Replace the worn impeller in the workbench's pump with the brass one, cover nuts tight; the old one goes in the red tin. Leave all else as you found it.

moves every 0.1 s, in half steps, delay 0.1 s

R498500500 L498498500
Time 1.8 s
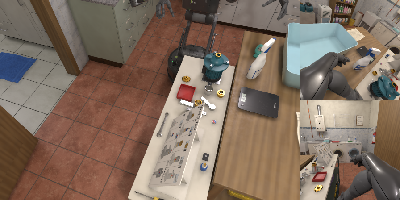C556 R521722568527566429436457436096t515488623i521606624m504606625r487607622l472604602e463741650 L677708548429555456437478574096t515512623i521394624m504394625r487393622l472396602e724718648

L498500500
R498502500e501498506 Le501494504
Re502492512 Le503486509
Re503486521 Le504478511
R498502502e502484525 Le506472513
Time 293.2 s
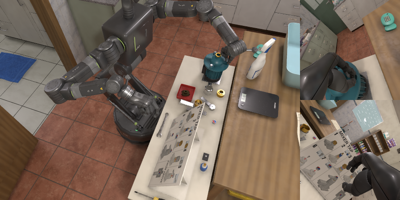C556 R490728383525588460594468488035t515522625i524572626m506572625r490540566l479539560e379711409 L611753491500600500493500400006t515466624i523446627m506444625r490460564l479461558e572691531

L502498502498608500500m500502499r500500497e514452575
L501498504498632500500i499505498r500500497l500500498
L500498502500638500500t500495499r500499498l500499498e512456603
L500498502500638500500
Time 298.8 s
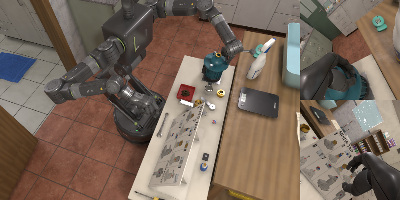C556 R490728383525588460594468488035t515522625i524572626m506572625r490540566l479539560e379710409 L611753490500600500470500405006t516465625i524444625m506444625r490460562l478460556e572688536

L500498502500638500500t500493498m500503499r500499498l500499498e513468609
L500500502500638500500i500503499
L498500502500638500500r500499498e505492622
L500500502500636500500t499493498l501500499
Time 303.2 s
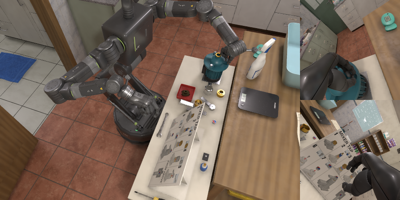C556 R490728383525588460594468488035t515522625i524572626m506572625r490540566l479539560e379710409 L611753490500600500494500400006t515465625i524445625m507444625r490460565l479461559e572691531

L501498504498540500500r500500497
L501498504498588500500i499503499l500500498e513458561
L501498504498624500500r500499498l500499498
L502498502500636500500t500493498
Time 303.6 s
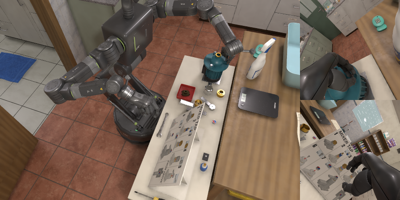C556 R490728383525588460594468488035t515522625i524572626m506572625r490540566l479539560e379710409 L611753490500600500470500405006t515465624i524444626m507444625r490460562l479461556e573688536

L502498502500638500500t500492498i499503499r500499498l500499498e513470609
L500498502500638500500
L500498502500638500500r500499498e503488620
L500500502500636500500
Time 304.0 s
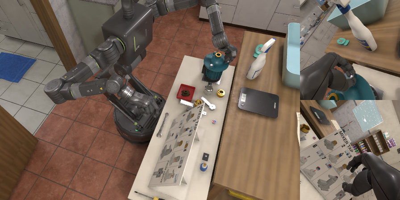C556 R490728383525588460594468488035t515522625i524572626m506572625r490540566l479539560e379711409 L611753490500600500407500463006t515465625i524444626m507444625r490459559l478459554e575682556

L500500502500628500500
L500500502498618500500e493522594
L500500502498606502500
L500500502498594502500
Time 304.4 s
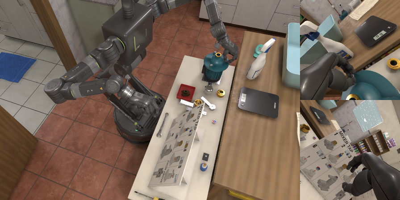C556 R490728383525588460594468488035t515522625i524572626m506572625r490540566l479539560e379711409 L610752491500600501410500544006t516464625i524444626m507443625r490458558l478459554e574684577

L502500500500584502500
L502500500500580500500
Re502500500 L500500500500580500500e509556509
L500500500498584500500e512580500
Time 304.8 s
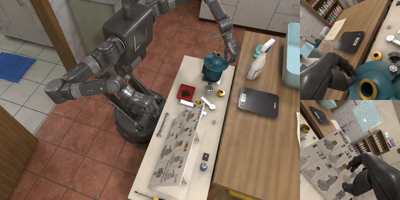C556 R490728383525588460594468488035t515522625i524572626m506572625r490540566l479539560e379711409 L611752491500600501449499586006t516464625i524443626m507443626r490458558l478459554e574689584

L500500500500586502500e512588486
L500500502500574500500
L500500502500550500500e508538475
L500500502500526500500
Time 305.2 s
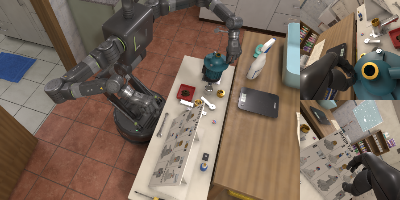C556 R490728383525588460594468488035t515522625i524572626m506572625r490540566l479539560e379710409 L611752490500600500499500600006t515464625i524444626m507443626r490458558l478459554e576702582

hold
hold
hold
L500498502500494500500t500495499l500500499
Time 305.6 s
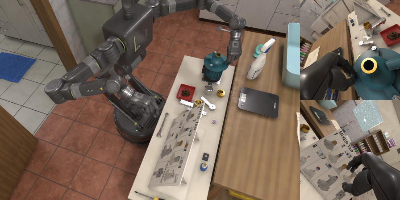C556 R490728383525588460594468488035t515522625i524572626m506572625r490540566l479539560e379711409 L611752490500600500510500599006t515464625i524444626m507443626r490458558l478459554e577705580

L500498502500484500500t500498500i500501500m500501500l500500499
L500496502500458500500t500501500i500499500m500499500l500500501e492478527
L500496502500432498500i500498500m500499500l500500501
L500496502500416498500t500502500i500498500m500498500
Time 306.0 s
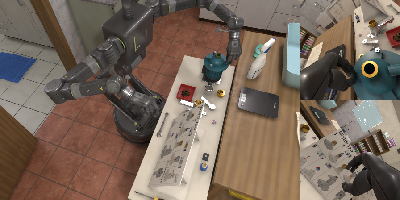C556 R490728383525588460594468488035t515522625i524572626m506572625r490540566l479539560e379711409 L611752491499600501493499600008t515466625i524443626m507442626r490458558l478459553e576703582

L500496502498412500500t500503500i500498500m500498500
Re500500498 L500496500498410500500t500506500i500494500m500494500r500500501l500500501e496460501
L502498500500410500500t500504499i499494499m500495499r500502503l501501503
L500498498500404500500i500496499r500503504
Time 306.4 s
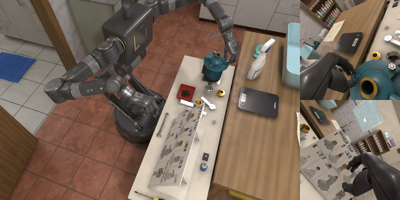C556 R490728383525588460594468488035t515522625i524572626m506572625r490540566l479539560e379710409 L610752491500600500441500581017t515470625i524438626m507437626r490458559l478459554e574697586

L500498498500396500500l501501503e510478447
L500498498500388500500r500500502l500501503
L502498500500376500500r500500502l500500502e511480405
L502500500500366500500r500500502l500500502
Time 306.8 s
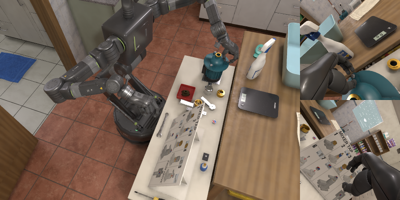C556 R490728383525588460594468488035t515522625i524572626m506572625r490540566l479539560e379710409 L610752491500600500404500526020t515471624i524435625m507436625r490461563l479461558e576692577

L502500500500362500500e504490373
L500502500502362500500r500499501
L498502502502360500500r500499501e486500370
L498504502502360502500e475490375
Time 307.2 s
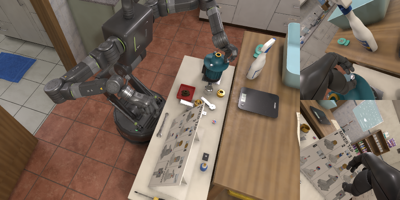C556 R490728383525588460594468488035t515522625i524572626m506572625r490540566l479539560e379710409 L611752491500600500418500443020t515471624i524435625m507435625r490460565l478461560e577690556

L498504502500360502500e467486377
L500500502500380500500t500497500i500503500m500504500e467496400
L498498500500428500500i500504500
L500498502500472500500t500497500i500504500m500505500
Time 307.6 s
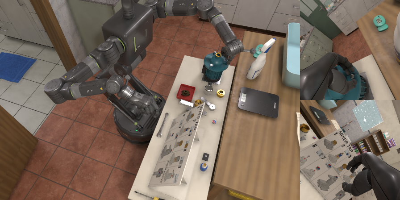C556 R490728383525588460594468488035t515522625i524572626m506572625r490540566l479539560e379710409 L611752490500600500488500401017t515469624i524437625m507438625r490460565l479461560e572689534

L499500504t500497500i500504500m500505500
Li500504500m500505500
Lt500497500i500504500m500505500
Lt500502500i500504500m499500500
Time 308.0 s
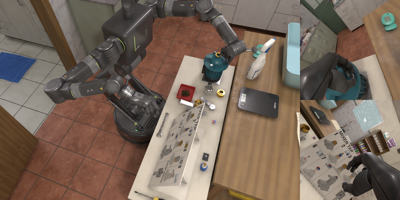C556 R490728383525588460594468488035t515522625i524572626m506572625r490540566l479539560e379710409 L611753491500600500494500400010t515467624i524442625m507443625r490460565l479461560e571690531

Li500504500
hold
Lt500495499i499501499m500503499l500500499
Lt500492499i499502499m500504499r500500497l501500497
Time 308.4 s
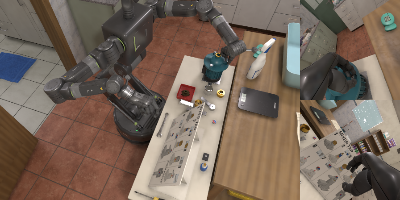C556 R490728383525588460594468488035t515522625i524572626m506572625r490540566l479539560e379710409 L611753490500600500493500400010t515469624i524445626m506443625r490460565l479461560e571690531

Lt500493499m500504499
Lt500497499i499501499m500502499r500500497l501500497
Li499502499r500499498
L500498502500518500500l500499498
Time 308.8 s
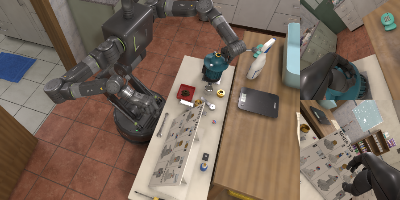C556 R490728383525588460594468488035t515522625i524572626m506572625r490540566l479539560e379710409 L610753490500600500493500400007t515466624i524444625m506444625r491460562l479461556e571690531

L502498502500564500500r499499498
L502498502500608500500e513454569
L500498502500632500500
L500498502500636500500t500496499m500503499e512456605
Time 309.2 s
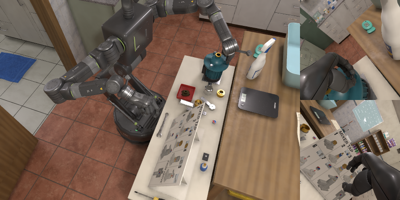C556 R490728383525588460594468488035t515522625i524572626m506572625r490540566l479539560e379710409 L611753490500600500450500413007t515466624i523445625m506444625r490459560l479460555e573686538

L500498502500638500500t500495499l500500499e510470613
L500498502500638500500t499494499r500499499
L498498502500638502500r500499498e503496624
L500500502500634502500i500503499l500499499
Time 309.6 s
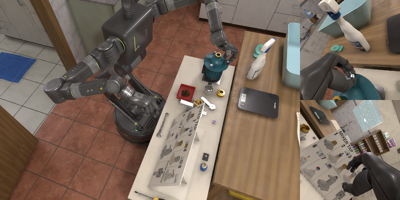C556 R490728383525588460594468488035t515522625i524572626m506572625r490540566l479539560e379710409 L611753490500600501401500484006t516466624i523444625m506445625r490458559l478460554e574680558

L500500502498624500500
L500500502498612500500e495526584
L500500502498600502500
L500500502500590502500
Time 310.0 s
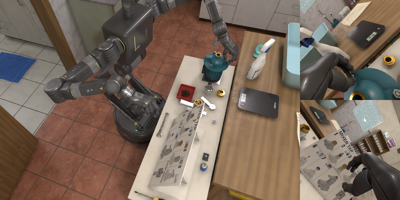C556 R490728383525588460594468488035t515522625i524572626m506572625r490540566l479539560e379710409 L610753490500600501419500559006t516465624i524444625m506444625r490458558l478459553e574683578

L502500502498582502500
L502500500500578500500
Re500500502 L502500500500580502500e511570506
L500500500500584500500e513586496
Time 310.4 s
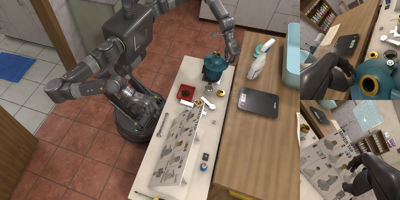C556 R490728383525588460594468488035t515522625i524572626m506572625r490540566l479539560e379710409 L611752490500600501461500592005t515465624i524445625m506444625r490458558l478459553e574688584

Re502504498 L500500502498582502500t500497499i499502500e513590484
L500500502498562500500t500496499m500504499
L500502502500536500500t500497499m500503499
L500500502502510500500t500499500i500501499m500501500
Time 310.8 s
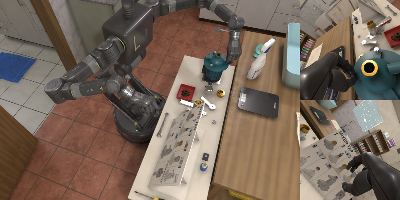C556 R490728383525588460594468488035t515522625i524572626m506572625r490540566l479539560e379710409 L611752490500600499506501600005t516465624i524445625m506445625r490458558l478459553e576703582

L500500502502490500500t500501500i500500499m500499500
L501500504502460500500t500501500i500498500m500498500
L501498504500432500500t500502500i500497500m500497500e491468531
L500496502500416500500t500503500i500497500m500497500
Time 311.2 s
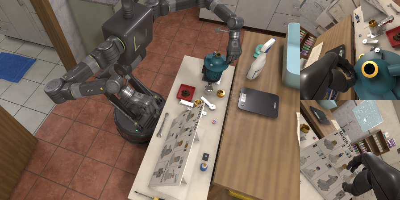C556 R490728383525588460594468488035t515522625i524572626m506572625r490540566l479539560e379711409 L611752490500600501493499600008t516466624i524444625m506443625r490458558l478459553e576702582

L500496502498414500500t500505500i500493500m500493500r500500501l500500501
L500496500498414500500t500503500i500493500r500501504e498460502
L500498500498412500500i500495500r500501505l501502505
L500498498500406500500i500499500r500501505
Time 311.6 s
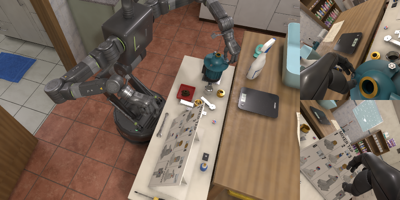C556 R490728383525588460594468488035t515522625i524572626m506572625r490540566l479539560e379711409 L610752491500600500442500581019t515470624i524436625m506436625r490459561l478459554e574696586

L500500498500398500500r500501503e508474447
L502498498500390500500r500500502l500500502
L502498498500378500500
L502498500500368500500r500500501e508486384
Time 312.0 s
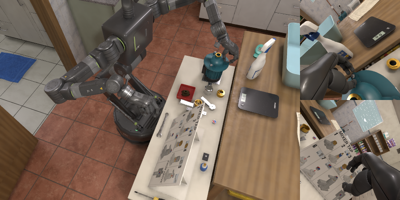C556 R490728383525588460594468488035t515522625i524572626m506572625r490540566l479539560e379711409 L610752491500600500404500528020t516470624i524436625m506436625r490460565l479461559e576690578

L502498500502362500500
L500500502502360500500e496502370
L498502502502360502500e490512373
L498504502502360502500e478496373
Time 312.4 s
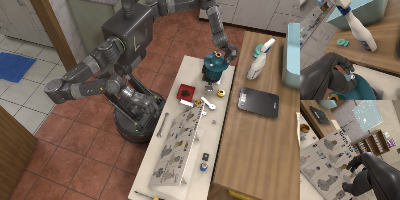C556 R490728383525588460594468488035t515522625i524572626m506572625r490540566l479539560e379711409 L611752491500600499417500444020t516470624i524436625m506436625r490460566l478461559e577689556

L498504502502362502500e469494378
L498500500500376500500t499497500i500503500m500504500e470506396
L498500502500422500500t499496500i500504500m500505500
L500500502500468500500t500496500i500504500m500505500
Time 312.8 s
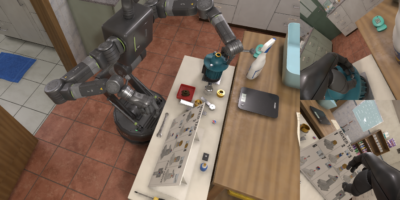C556 R490728383525588460594468488035t515522625i524572626m506572625r490540566l479539560e379711409 L610753490500600500487500401017t515469624i524438625m506437625r490460566l478461559e572689534

Lt500496500i500504500m500501499
Lt500501500i500504500m500500499
Li500504500
Li500504500
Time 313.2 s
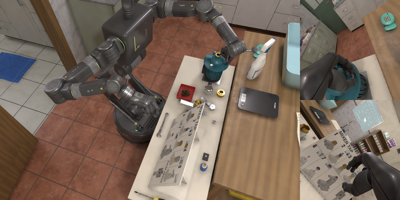C556 R490728383525588460594468488035t515522625i524572626m506572625r490540566l479539560e379711409 L611753490500600500493500400013t515467624i524443625m506437626r490460566l478461559e572691531

Li500505500
Lt501496499i499501499m500503499
Lt501493498i499502498m500504498r500500497l501500498
L500498502t501494499i499501499m500503499
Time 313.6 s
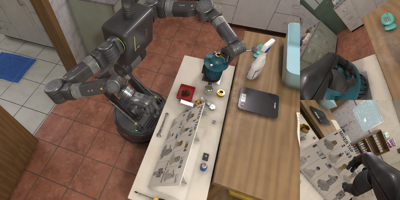C556 R490728383525588460594468488035t515522625i524572626m506572625r490540566l479539560e379711409 L611753490500600500493500400011t515467624i524445625m506437625r490460566l478461559e572691531

Lt500497499r500500497l501500497
L500498502500514500500r500500497
L500498502500558500500l500500498e506472537
L499498504500604500500t500497500r500499498l500499499
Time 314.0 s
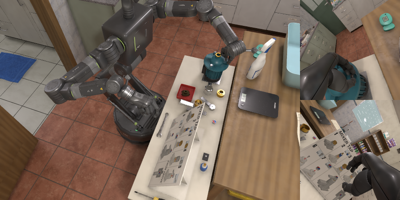C556 R490728383525588460594468488035t515522625i524572626m506572625r490540566l479539560e379711409 L611753490500600500488500401010t515466624i524444625m507437625r490460562l479461556e572691532

L499496504500632500500l500499499e515448596
L499498504500638500500
L499498504500638500500t499495499i499504499m500502500r500499499l500500499e510468615
L499498504500638500500t500494498
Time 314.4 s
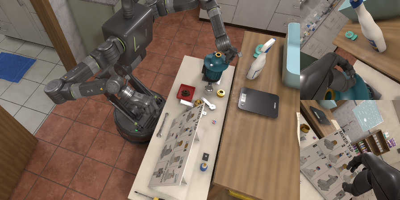C556 R490728383525588460594468488035t515522625i524572626m506572625r490540566l479539560e379711409 L611753490500600500419500442008t516466624i524444625m506440625r490459560l479460555e574683547

L499500504500636502500t500494498r500499498l500500499e502494626
L499500504500634502500m500501499
L501500504498624500500i500504499
L501500504498614500500t499496499m500502499e494526586
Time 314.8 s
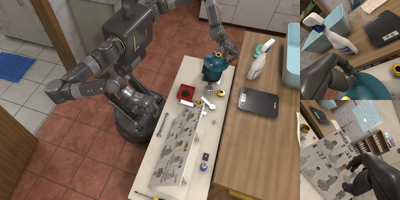C556 R490728383525588460594468488035t515522625i524572626m506572625r490540566l479539560e379711409 L610752490499600501403499525006t516463624i523444625m506441624r490458559l478460554e575681569

L503500505498602500500l500499499
L503500505498592500500
L504500503498582500500
L504502503500578500500
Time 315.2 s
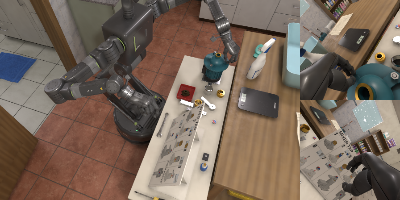C556 R490728383525588460594468488035t515522625i524572626m506572625r490540566l479539560e379711409 L610752490500600500438500579004t516463623i524446625m506442624r490458558l478459553e573686582

Re500498500 L506502503500580502500e509566506
L506502503500584502500e513584496
L506502503498582502500e515592480
L506502503498564502500
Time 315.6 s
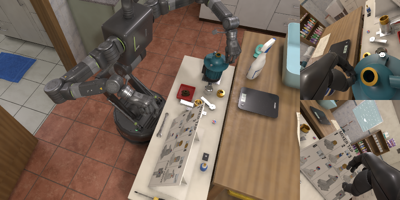C556 R490728383525588460594468488035t515522625i524572626m506572625r490540566l479539560e379711409 L610752490501600501486500599002t516462623i524448625m506442624r490458558l478459553e575696584

L504504501500538502500t499497499
L502504500500518502500
hold
hold
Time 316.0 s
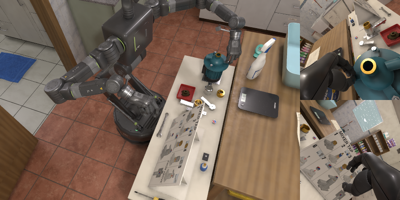C556 R490728383525588460594468488035t515522625i524572626m506572625r490540566l479539560e379711409 L610752490501600499511500599002t516462623i524448625m506443624r490458558l478459553e576704581

hold
L502502500502492502500t500498500i500501500
L502502500502482502500t500499500i500501500
L504500503502456500500t500501500i500499500m500499500e495478519
L504500503500432500500t500502500i500498500m500498500
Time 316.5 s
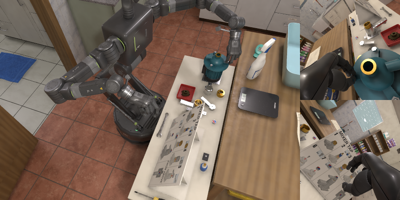C556 R490728383525588460594468488035t515522625i524572626m506572625r490540566l479539560e379711409 L610752490500600500507500600002t516462624i524448625m506443624r490458558l478459553e576703581

L502500502500414500500t500503500i500497500m500497500
L500500500500410502500t500503500i500496500m500496500
L502500500500410502500t499505500i501489500m500496500r500500502l500500502e496460501
L502500500498412500500i500488500m500497501r500501505l500500503
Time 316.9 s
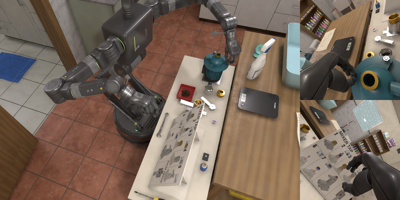C556 R490728383525588460594468488035t515522625i524572626m506572625r490540566l479539560e379710409 L610752491500600501460499592007t516465623i524445625m506439624r490458558l478459553e575698586

L502498500500406500500t499504501i500492501r500500504l501502505
L500498498500398500500i500498501m500499501r500500502l500501502e509476445
L502498498500386500500r500500502l500500502
L502500500500376498500t500501500i500502500l500500502
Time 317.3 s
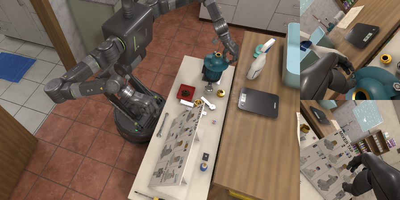C556 R490728383525588460594468488035t515522625i524572626m506572625r490540566l479539560e379710409 L610752491499600500415499553019t515470624i524434625m506436625r490458563l478460557e575692581

L502498500500368500500e508486386
L502498500500362500500r500501501
L502498500502362500500
L498502500502362500500r500501501l501501501e488508371
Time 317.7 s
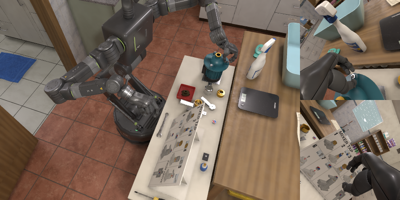C556 R490728383525588460594468488035t515522625i524572626m506572625r490540566l479539560e379711409 L611752491500600499404500473019t515471624i524436625m506436625r490459564l478460559e577690562

L498506502502362502500r500501501e475490375
Re500500500 L498504502502360500500e465484377
L500500502500380500500t500496500i500505500m500504500
L500500502500426500500
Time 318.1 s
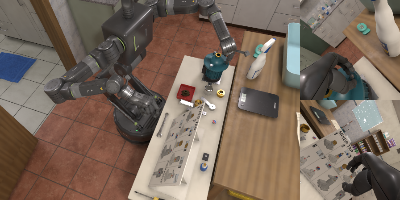C556 R490728383525588460594468488035t515522625i524572626m506572625r490540566l479539560e379710409 L611753491500600500460500408020t515471624i524436625m506436625r490460566l479461560e574689539

Lt500496500i500506500m500505500
L499498504t500496500i500506500m500500499
Lt500501500i500506500
Li500506500m500499500
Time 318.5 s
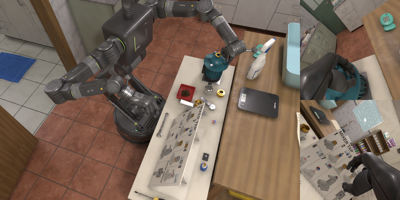C556 R490728383525588460594468488035t515522625i524572626m506572625r490540566l479539560e379711409 L611753491500600500492500400012t515467625i524443626m507438626r490460566l479461560e572691532

Lt500496499i499502499m500502500
Lt500494499m500503500r500499498l500500498
L500500502500518500500i499502498r500500497l500500497
L500500502500564500500m499503499e508470540
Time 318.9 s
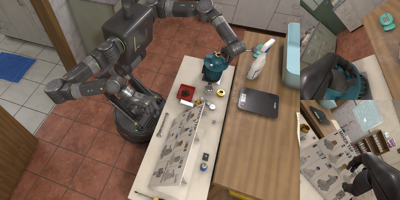C556 R490728383525588460594468488035t515522625i524572626m506572625r490540566l479539560e379711409 L611753491500600500491500400010t515466624i524445626m507438625r490460565l479461559e572691532

Re500500500 L500498502500608500500i499503499r500500497l500500498
L499496504498632500500t500496499i499503499m500503499l500499498
L499500506500636500500t500496499e513460607
L499500504500638500500t499495498r499499498l500499498
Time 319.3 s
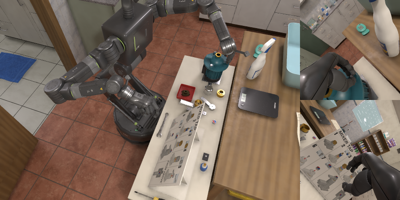C556 R490728383525588460594468488035t515522625i524572626m506572625r490540566l479539560e379710409 L611753490500600500440500420006t516465624i524446625m506441625r491460561l479461556e574685543

L499500504500638500500i499503499
L499500504500638502500r500499498l500499498e502500626
L499500506500634500500t499495499m500501499
L501500506500624500500m500502499r500499499
